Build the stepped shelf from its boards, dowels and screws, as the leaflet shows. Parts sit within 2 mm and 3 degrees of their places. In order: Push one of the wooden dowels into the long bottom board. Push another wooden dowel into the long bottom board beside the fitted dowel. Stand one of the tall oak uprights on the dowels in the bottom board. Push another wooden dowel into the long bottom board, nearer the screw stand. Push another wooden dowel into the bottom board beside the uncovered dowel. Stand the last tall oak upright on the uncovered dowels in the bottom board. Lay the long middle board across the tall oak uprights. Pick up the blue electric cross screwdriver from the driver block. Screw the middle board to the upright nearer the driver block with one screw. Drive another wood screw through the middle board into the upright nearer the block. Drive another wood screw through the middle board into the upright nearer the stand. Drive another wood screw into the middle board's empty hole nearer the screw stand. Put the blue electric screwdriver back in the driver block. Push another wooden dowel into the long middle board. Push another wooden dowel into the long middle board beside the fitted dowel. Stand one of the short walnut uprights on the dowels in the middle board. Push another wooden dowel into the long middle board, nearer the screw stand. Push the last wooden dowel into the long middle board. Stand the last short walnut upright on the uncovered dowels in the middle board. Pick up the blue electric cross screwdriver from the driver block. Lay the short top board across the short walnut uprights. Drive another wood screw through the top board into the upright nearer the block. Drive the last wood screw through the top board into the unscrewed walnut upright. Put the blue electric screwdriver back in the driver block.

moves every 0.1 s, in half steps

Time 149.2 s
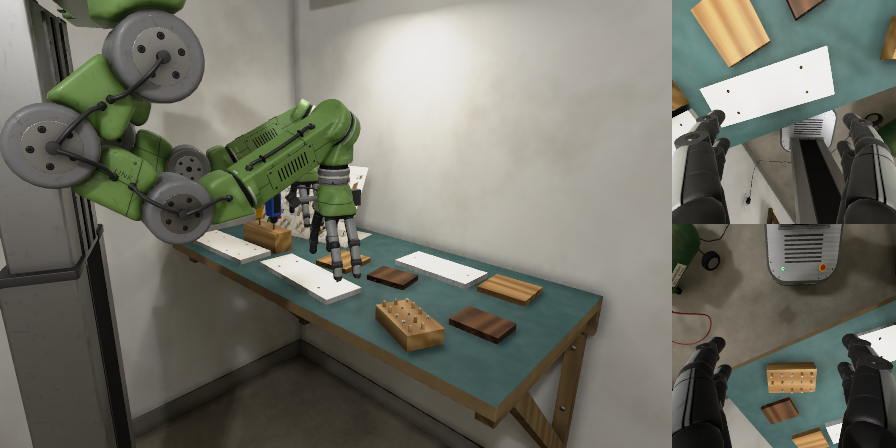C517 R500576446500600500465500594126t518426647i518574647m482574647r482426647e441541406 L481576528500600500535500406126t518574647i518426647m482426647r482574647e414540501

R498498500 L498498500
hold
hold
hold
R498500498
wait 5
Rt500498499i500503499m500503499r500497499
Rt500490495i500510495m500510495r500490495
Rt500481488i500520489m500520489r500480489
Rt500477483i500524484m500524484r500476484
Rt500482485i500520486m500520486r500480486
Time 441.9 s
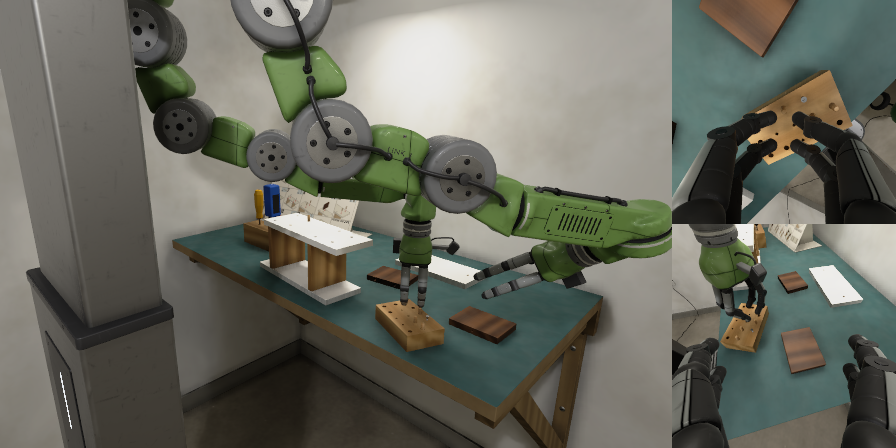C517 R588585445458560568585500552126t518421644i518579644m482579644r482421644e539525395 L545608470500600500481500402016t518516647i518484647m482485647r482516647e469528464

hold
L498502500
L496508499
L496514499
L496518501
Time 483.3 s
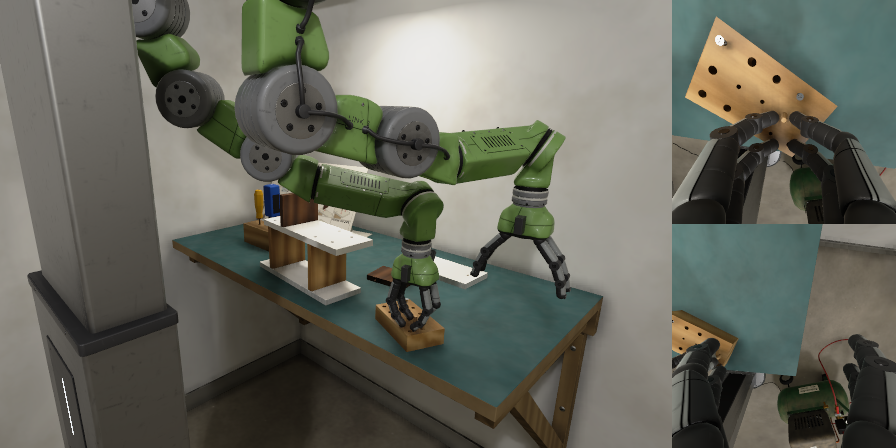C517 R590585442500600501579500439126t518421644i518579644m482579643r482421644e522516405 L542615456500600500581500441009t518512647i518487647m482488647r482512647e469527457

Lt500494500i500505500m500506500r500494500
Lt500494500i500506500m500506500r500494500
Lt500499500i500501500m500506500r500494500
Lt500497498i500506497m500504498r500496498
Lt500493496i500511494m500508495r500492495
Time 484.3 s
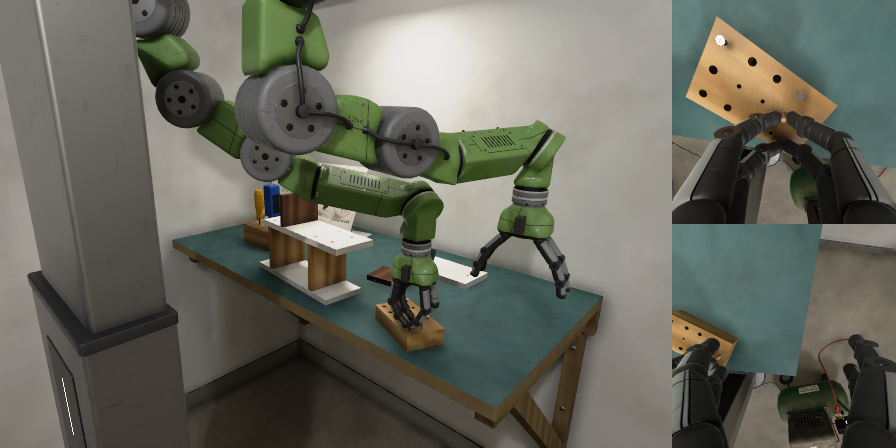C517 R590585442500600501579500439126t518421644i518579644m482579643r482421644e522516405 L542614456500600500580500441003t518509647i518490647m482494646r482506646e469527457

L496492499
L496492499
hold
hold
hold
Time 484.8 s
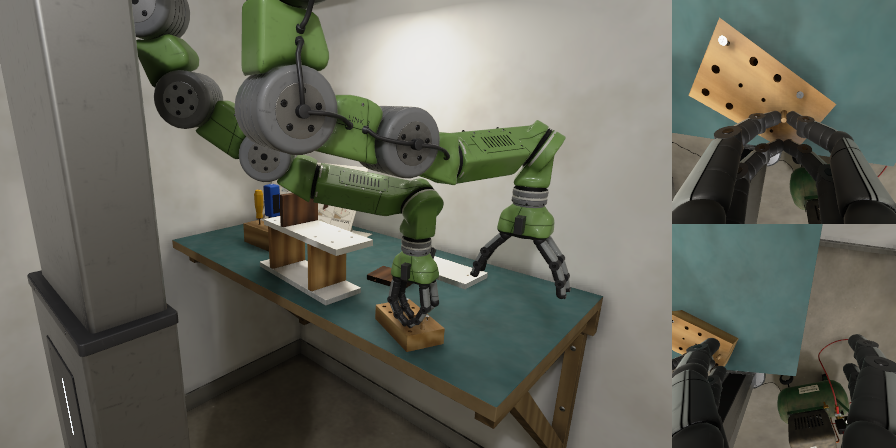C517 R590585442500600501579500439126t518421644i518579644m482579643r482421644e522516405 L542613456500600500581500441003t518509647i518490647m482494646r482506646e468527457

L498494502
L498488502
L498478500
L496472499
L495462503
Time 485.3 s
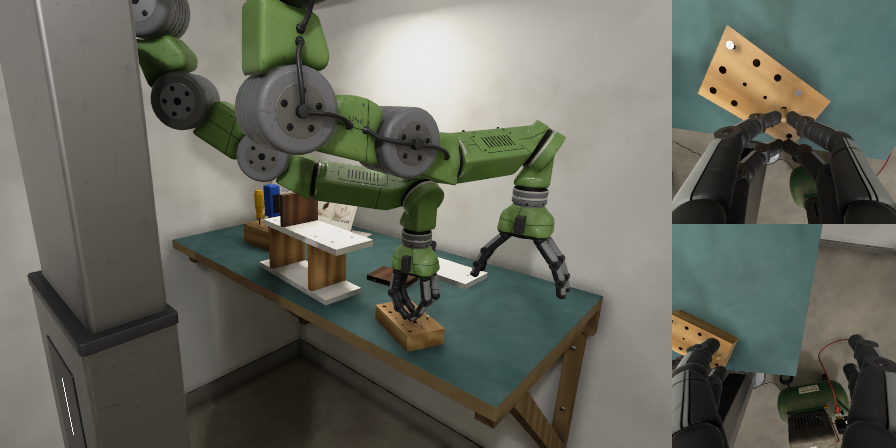C517 R590585442500600501579500439126t518421644i518579644m482579643r482421644e522516405 L542609456500600500580500441003t518509647i518490647m482494646r482506646e467527457

L495458507500498500500
L493456515500494500500
L490460523500490500500
L483464536500486500500
L479466545500482502500
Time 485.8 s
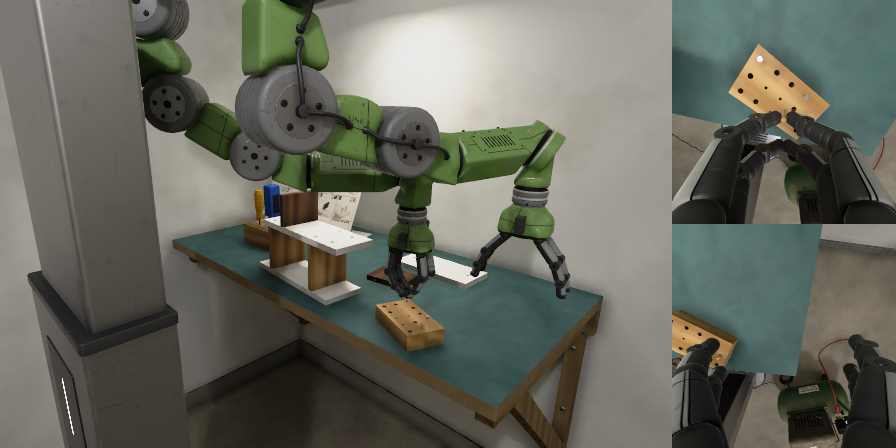C517 R590585442500600501579500439126t518421644i518579644m482579643r482421644e522516405 L540598462501600500585499448003t518509647i518490647m482494646r482506646e463527459

L476466551502480502500
L476466555502480500500
L474468554502480500500
L472468554500480502500
L472468552500478502500
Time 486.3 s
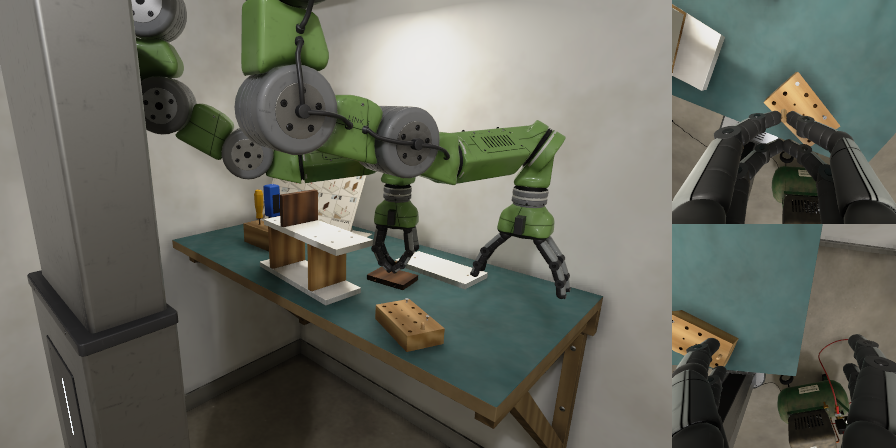C517 R590585442500600501579500439126t518421644i518579644m482579643r482421644e522516405 L534590476500600500593500464003t518509647i518490647m482494646r482506646e458527463

L472466552500478500500
L470466551502478500500
L468466551502480502500
L469464549500480502500
L469462547500478500500
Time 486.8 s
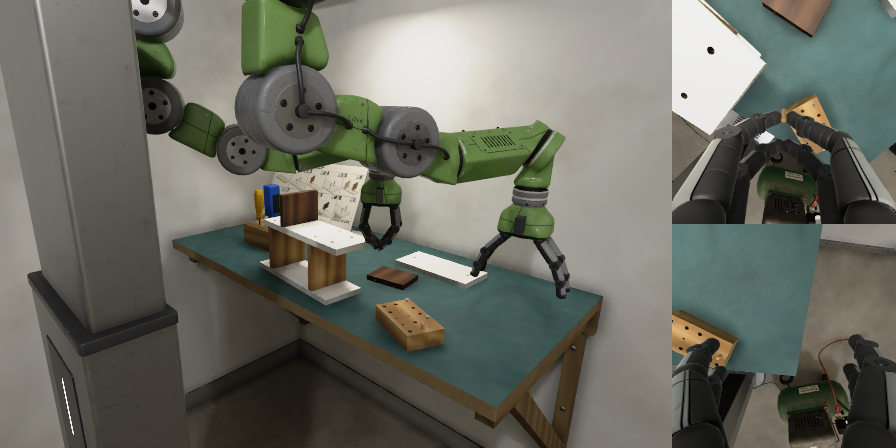C517 R590585442500600501579500439126t518421644i518579644m482579643r482421644e522516405 L526581490500600500599500483003t518509647i518490647m482494646r482506646e453526467

L467466547500478500500
L467468549500478500500
L465470548500478500500
L463476548500478502500
L463488544500478500500
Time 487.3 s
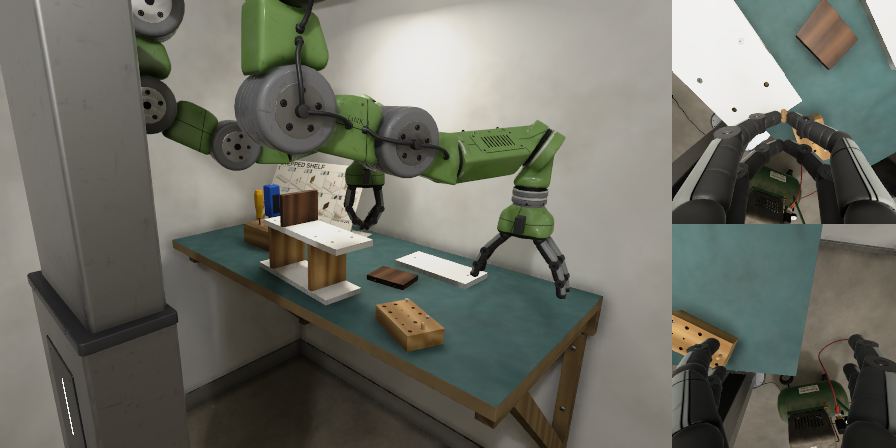C517 R590585442500600501579500439126t518421644i518579644m482579643r482421644e522516405 L518573502500600500600500504003t518509647i518490647m482494646r482506646e449524471

L466498541500480500500
L474506532502484500500
L480510523502488500500
L486512512
L493508505500498500500
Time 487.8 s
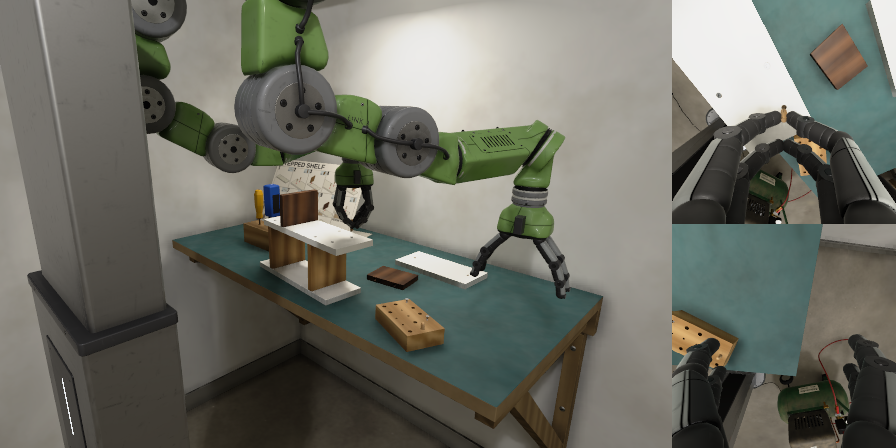C517 R590585442500600500579500439126t518421644i518579644m482579643r482421644e522516405 L512576509500600500599500515003t518509647i518490647m482494646r482506646e445526472

L498504500
hold
L498500500
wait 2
L498502498
L498504498
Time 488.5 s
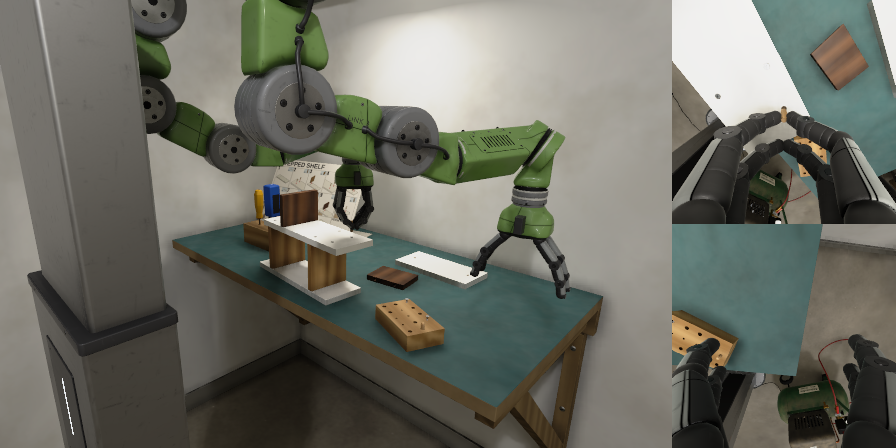C517 R590585442500600500579500439126t518421644i518579644m482579643r482421644e522516405 L512576509500600500599500515003t518509647i518490647m482494646r482506646e445526472

L498508498
L498510500500500500500
L498512500
L498512500
L496512497
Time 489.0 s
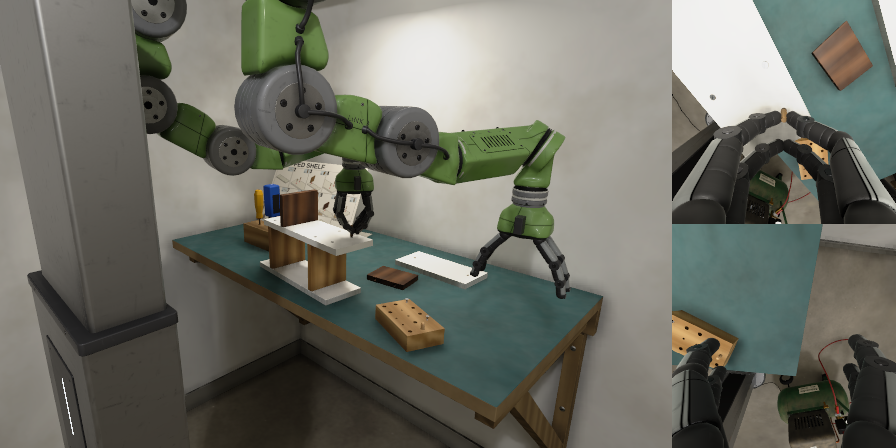C517 R590585442500600500579500439126t518421644i518579644m482579643r482421644e522516405 L513579509500600500599500515003t518509647i518490647m482494646r482506646e445527472

L498508500500500500500
L498506500
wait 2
Lt500494498i500509497m500506497r500493497
Lt500498499i500503499m500502499r500498499
Lt500501500i500499500m500499500r500501500
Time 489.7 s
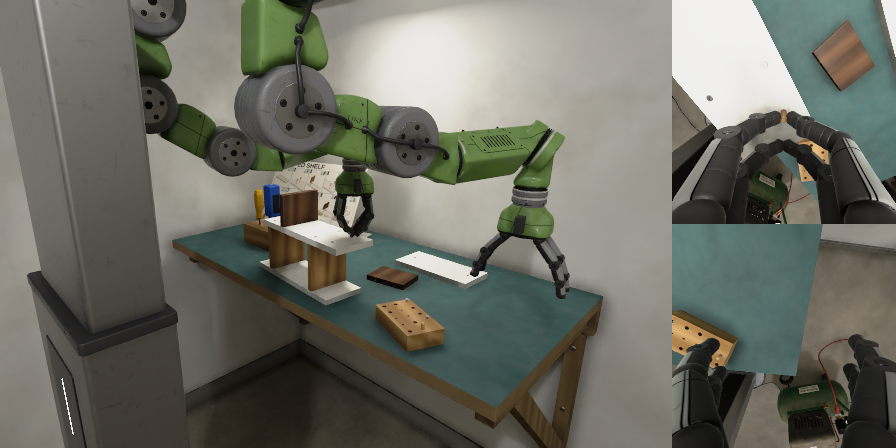C517 R590585442500600500579500439126t518421644i518579644m482579643r482421644e522516405 L513580509500600500599500515003t518509647i518489647m482493646r482506646e445527472

Lt500502500i500499500m500499500
Lt500502500i500498500m500498500r500502500
Lt500502500i500498500m500498500r500502500
Lt500504500i500496500m500495500r500506500
Li500497499m500495500r500506500
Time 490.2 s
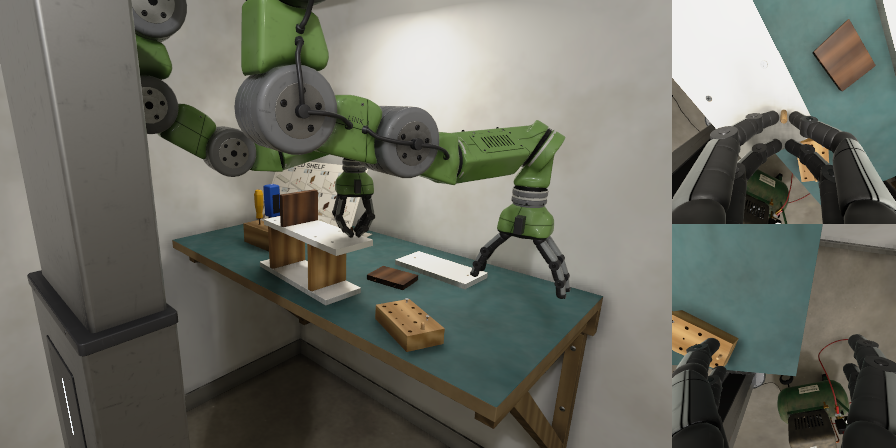C517 R590585442500600500579500439126t518421644i518579644m482579643r482421644e522516405 L513581509500600500599500515012t518513647i518486647m482489646r482510646e445528472

Li500499499
Lm500497501
hold
L496498499m500499500
L496494499
L498488500
L498482498t500496499i500502500m500503500r500498500
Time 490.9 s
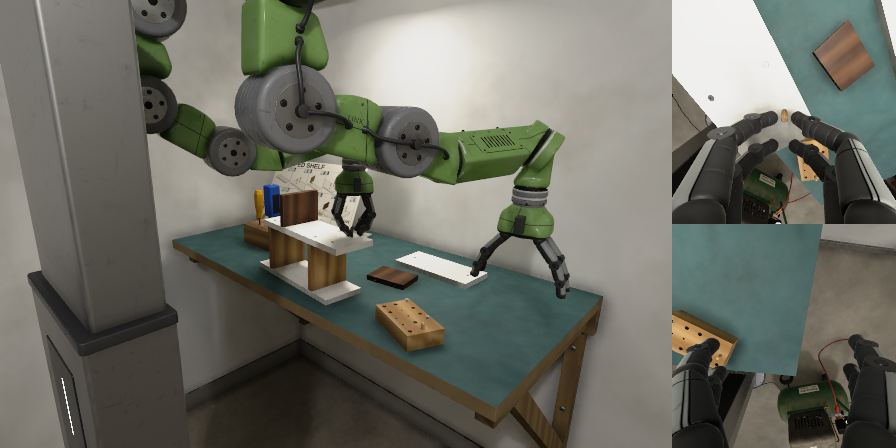C517 R590585442500600500579500439126t518421644i518579644m482579643r482421644e522516405 L512580509500600500599500515014t518515647i518485646m482486646r482514646e445527472

L498480498t500494499i500504500m500504500r500496500
L498482500m500504500
L496490499t500496500i500504500m500505500r500496500
L496494499t500496500i500504500m500505500r500496500
L498498500t500496500i500504500m500505500r500496500
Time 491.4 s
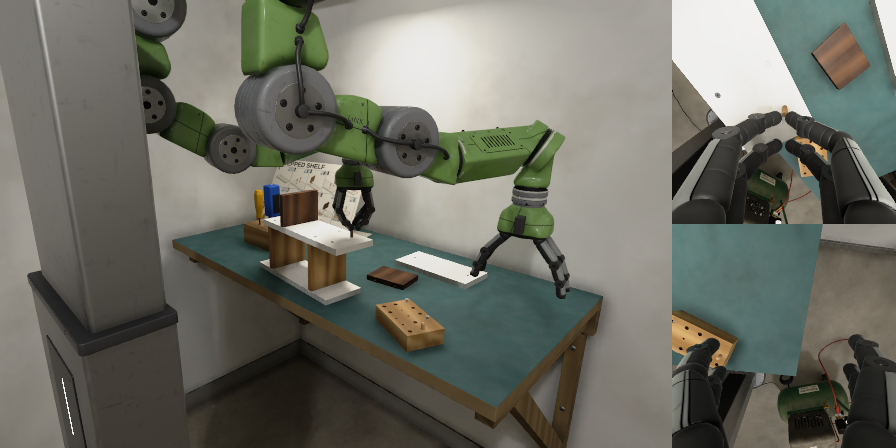C517 R590585442500600500579500439126t518421644i518579644m482579643r482421644e522516405 L512576508500600500599500515002t518508646i518490646m482492647r482509646e445526472

L498502500t500496500i500504500m500504500r500496500
L498504500i500504500m500503500r500496500
L496506499i500503499m500504499r500497499
L496510499t500496498i500506497m500507497r500494497
L496512499r500494497
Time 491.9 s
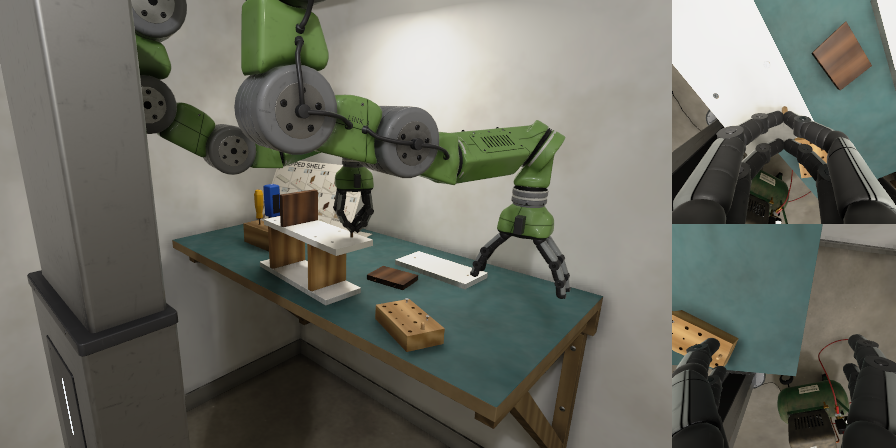C517 R590585442500600500579500439126t518421644i518579644m482579643r482421644e522516405 L512578509500600500599500515000t518505647i518492647m482494647r482507647e445527472

L494516499t500495498i500508497m500509496r500492497
L494518497500500500500t500494498i500509496m500510496r500491496
L492522497
L492524499
L490526498
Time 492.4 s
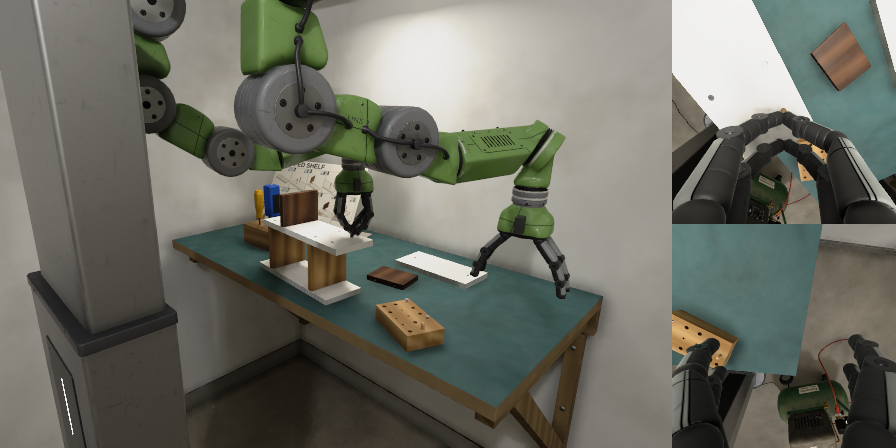C517 R590585441500600501579500439126t518421644i518579644m482579643r482421644e522516405 L513580509501600501599499515000t518503646i518492646m482495647r482507647e445528472

L489528496
L489528496i500509497
hold
L488526498
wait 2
L489520496
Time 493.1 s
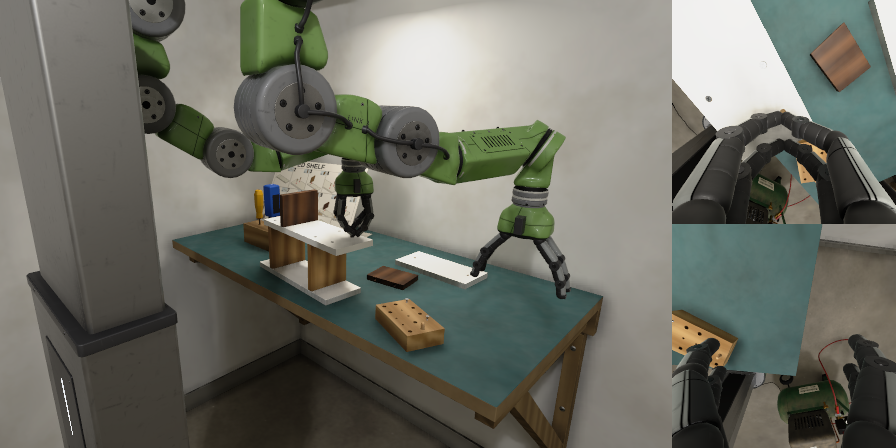C517 R590585441500600501579500439126t518421644i518579644m482579643r482421644e522516405 L513580509501600502599498515000t518502645i518492646m482495647r482507647e445528471

L490516498
L492508499
L494502499t500497499m500509496
L496498499t500500499i500505497m500504497r500495497
L496496499t500507500i500498499m500496499r500503499
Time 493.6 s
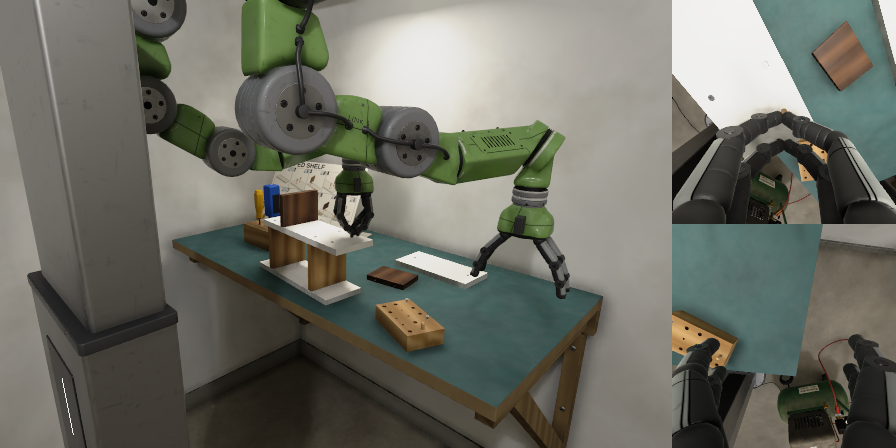C517 R590585442500600500579500439126t518421644i518579644m482579643r482421644e522516405 L512580509500600501599500515000t518504645i518492646m482494647r482507646e445528472

L496494499t500512501i500493500m500490500r500509500
L498494500i500492500m500490500
L498492498r500507501
L499490496500502500500
L504488491500512500500
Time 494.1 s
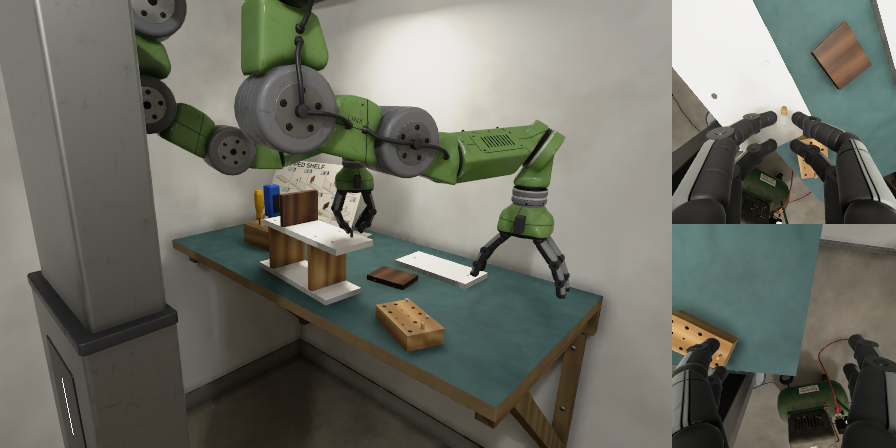C517 R590585442500600500579500439126t518421644i518579644m482579643r482421644e522516405 L513578508500600500599500514015t518516647i518484646m482484646r482516647e445527472

L510490481500524500500
L516498466500540500500
L523506453500554500500
L529512444500564500500
L531516441500570500500
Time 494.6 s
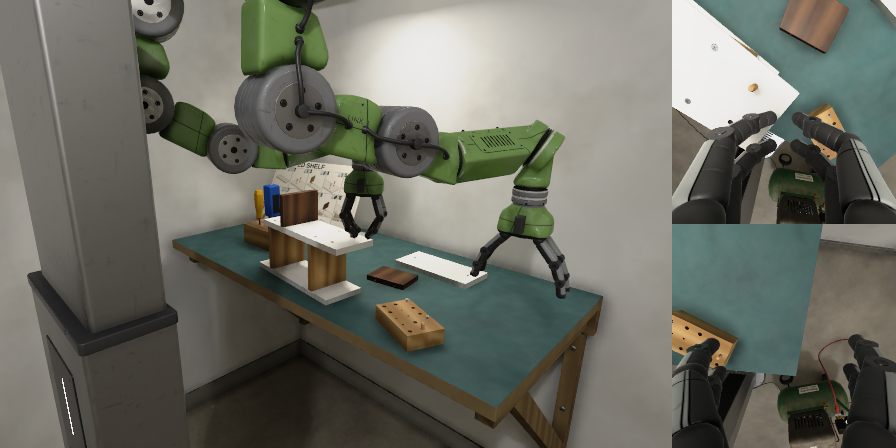C517 R590585442500600500579500439126t518421644i518579644m482579643r482421644e522516405 L519579497500600501595501469016t518516647i518484646m482484646r482516647e447526469

L531518441498572500500
L533518441498572498500
L534520439498572498500
L531524441500572498500
L531528441500572498500
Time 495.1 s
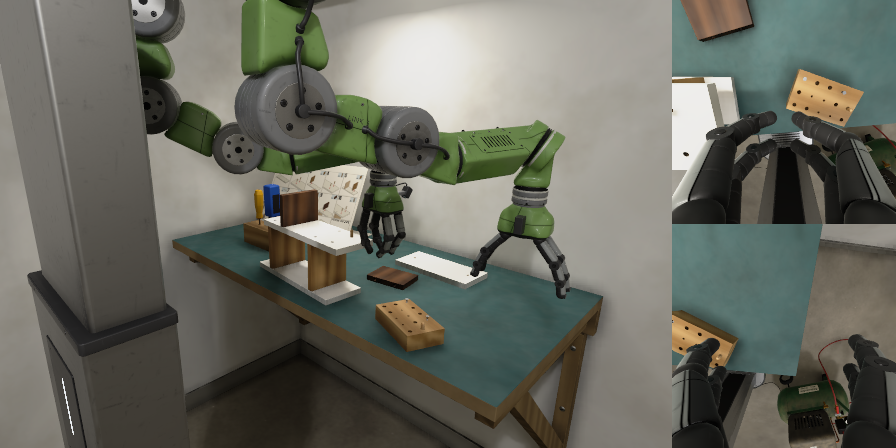C517 R590585442500600500579500439126t518421644i518579644m482579643r482421644e522516405 L528585482500600500555501417016t518516647i518484646m482484646r482516647e452525465

L531534441498572500500
L531540441498572500500
L531542443498570498500
L531544443500570498500
L531544443500570498500
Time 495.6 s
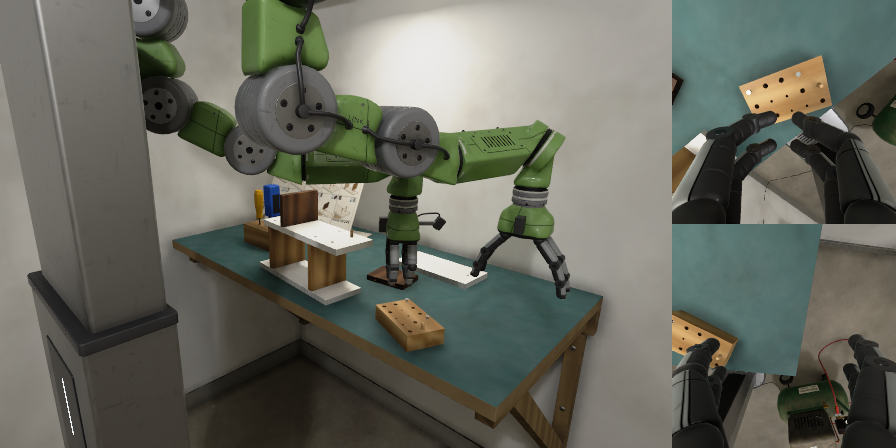C517 R590585442500600500579500439126t518421644i518579644m482579643r482421644e522516405 L537596466499600500493500400016t518516647i518484646m482484646r482516647e460525461

L529544444498568498500
L526542448498562498500
L520538459498548498500
L515534472500536498500
L507526485500520498500
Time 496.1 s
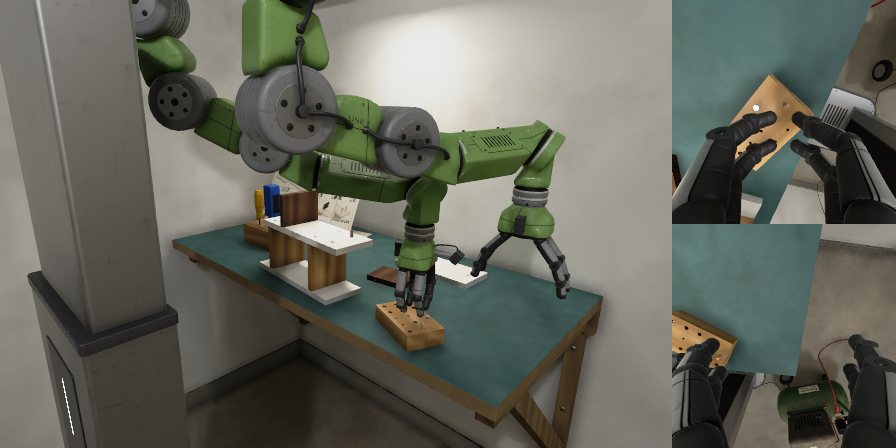C517 R590585442500600500579500439126t518421644i518579644m482579643r482421644e522516405 L544607455500600500449500414016t518516647i518484646m482484646r482516647e469523457

L501516494498508500500
hold
hold
hold
hold
L498502500500500498500
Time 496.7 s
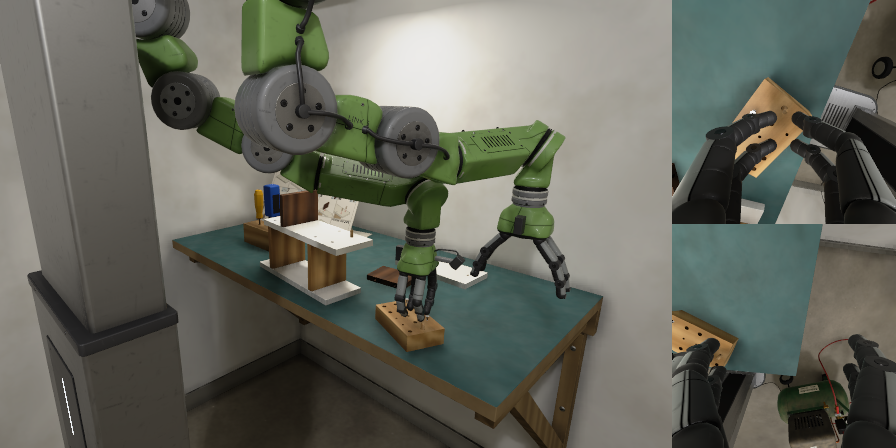C517 R590585442500600500579500439126t518421644i518579644m482579643r482421644e522516405 L544608455500600499448499415016t518516647i518484646m482484646r482516647e470523456

L498508500
L496514499
L496518499
L496520499
L496518501
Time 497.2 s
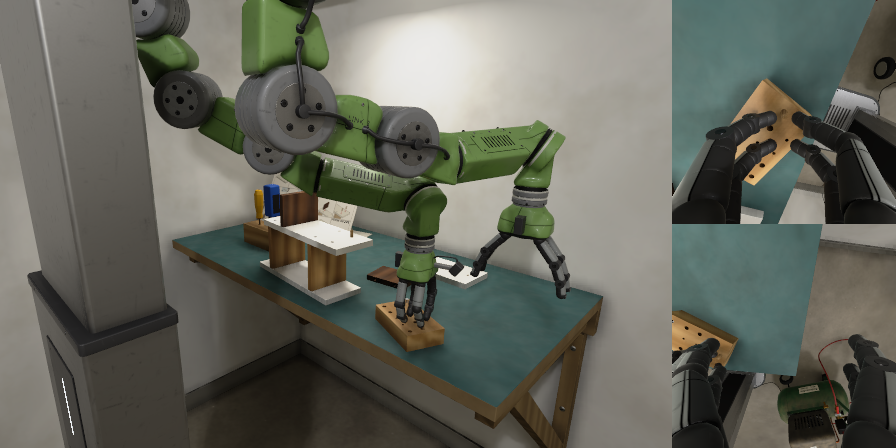C517 R590585442500600500579500439126t518421644i518579644m482579643r482421644e522516405 L544612455500600500448500415016t518516647i518484646m482484646r482516647e471523456

L496512501
L498506500500500498500
L498502500
hold
hold
Lt500497500i500502500m500502500r500497500
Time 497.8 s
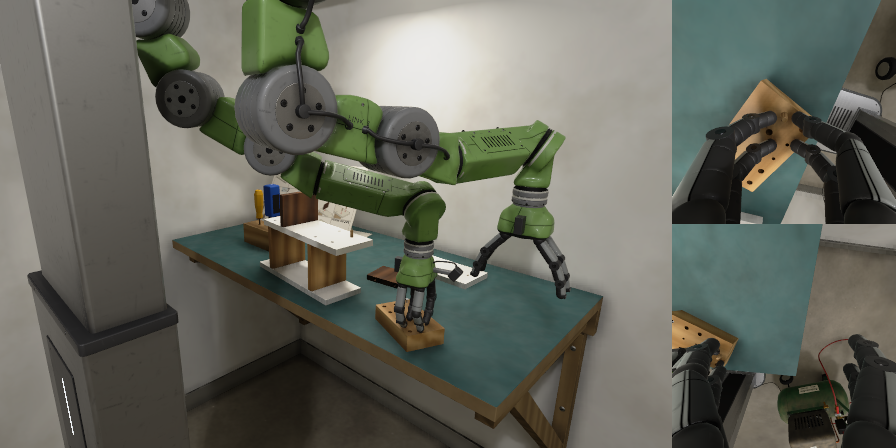C517 R590585442500600501579500439126t518421644i518579644m482579643r482421644e522516405 L544615455501600500448500415016t518516647i518484646m482484646r482516647e471524456

Lt500495500i500504500m500504500r500495500
Lt500495500m500504500r500495500
Lt500495500i500504500m500504500r500495500
Lt500495500i500504500m500504500r500495500
Lt500495500i500504500m500504500r500495500
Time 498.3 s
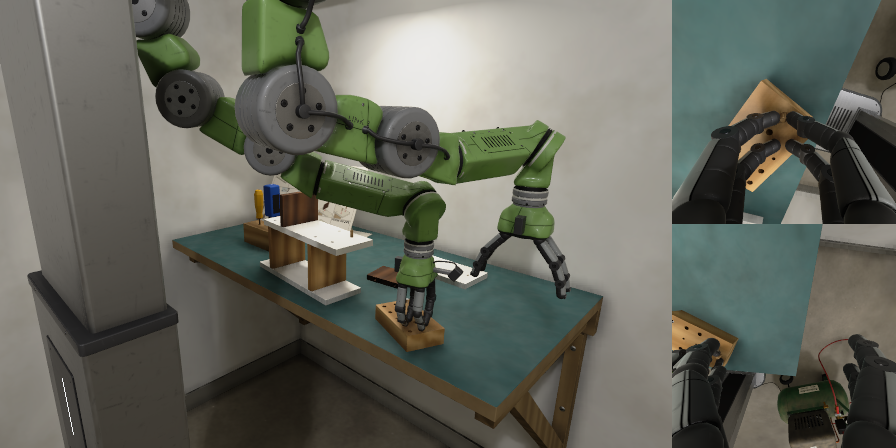C517 R590585442500600501579500439126t518421644i518579644m482579643r482421644e522516405 L544615455501600500448500415005t518509647i518488647m482489646r482509647e471524456

Lt500501500i500499500m500505500r500494500
Lt500501499m500505500
Lm500505500
Lt500494498i500506498m500504498r500495497
Lt500491497i500512496m500508495r500490495
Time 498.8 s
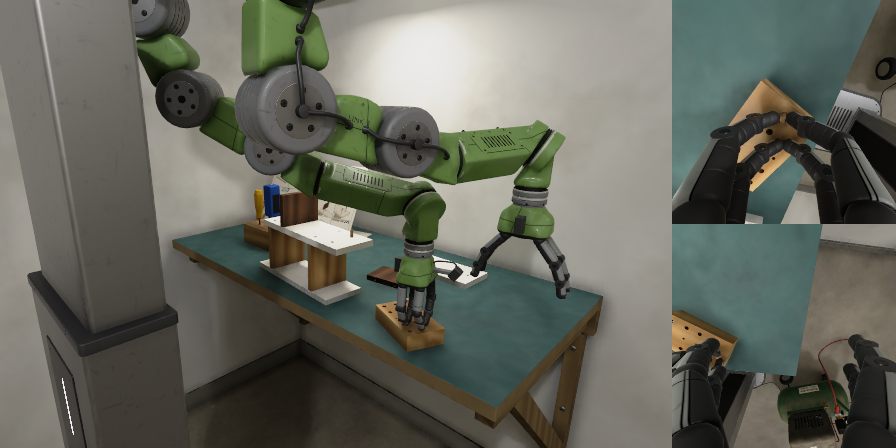C517 R590585442500600501579500439126t518421644i518579644m482579643r482421644e522516405 L544615455501600500448500415004t518508646i518488646m482493647r482505647e471524456

Lt500491497i500512496m500509495r500489494
Lr500490495
hold
hold
L496496499
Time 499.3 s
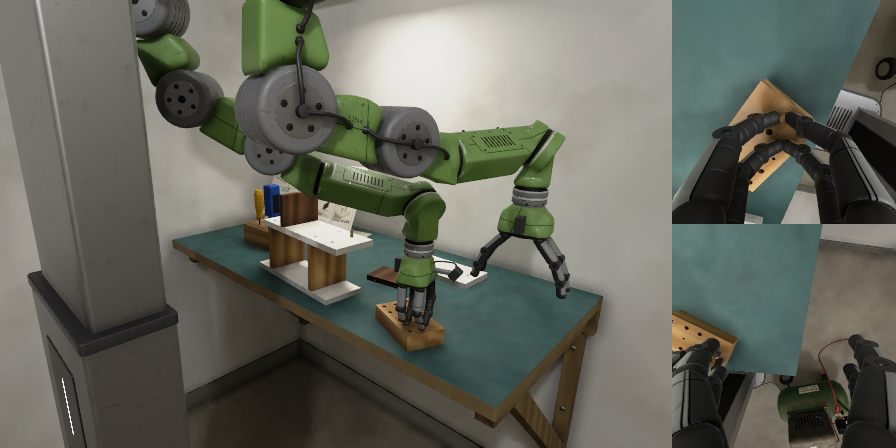C517 R590585442500600501579500439126t518421644i518579644m482579643r482421644e522516405 L544615455501600500448500415003t518508646i518488647m482493646r482505646e471524456

L496494499
L498492500
L498492500
hold
hold
hold
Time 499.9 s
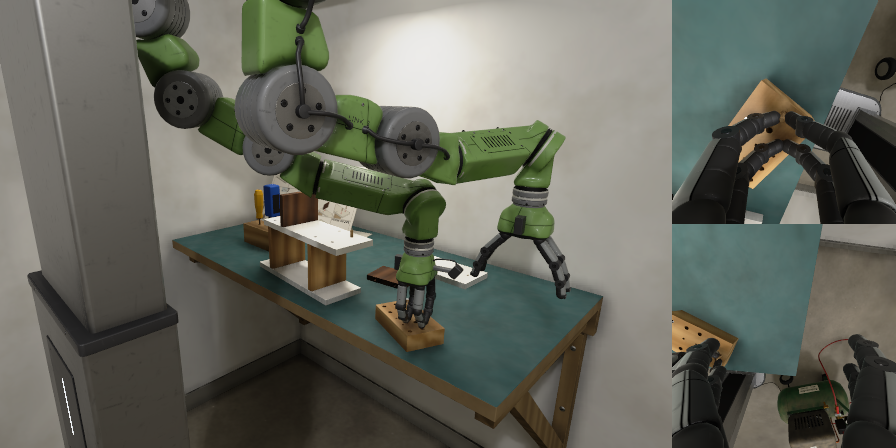C517 R590585442500600501579500439126t518421644i518579644m482579643r482421644e522516405 L544613455501600500448500415003t518508646i518488647m482493646r482505646e470524456

R498508502 L498494502
R498520502 L498488502
R496530501 L498478502
R498534502 L496470499
R498532502 L496464501502498500500
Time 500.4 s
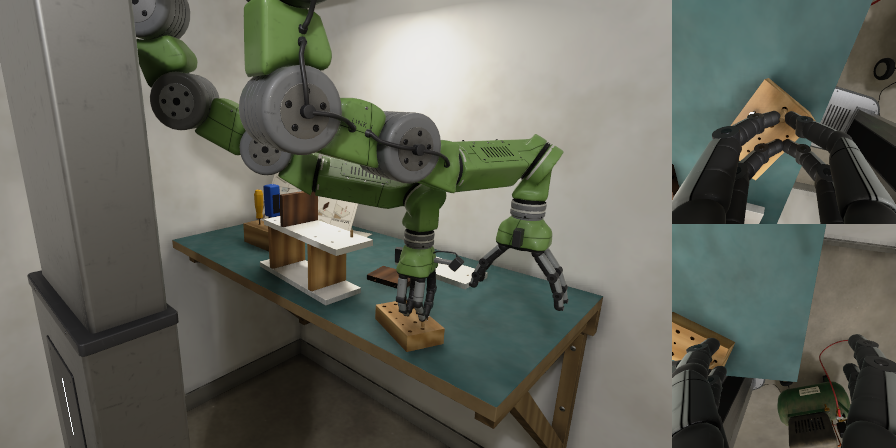C517 R590592442500600500579501439126t518421644i518579644m482579643r482421644e522518405 L544609455501600500448500415003t518508646i518488647m482493646r482505646e469524456

R498526500 L493460505
R496514499 L490458512500494500500
L482460521500490502500
L474464532502486502500
Re502502500 L466470539502482502500e473496513
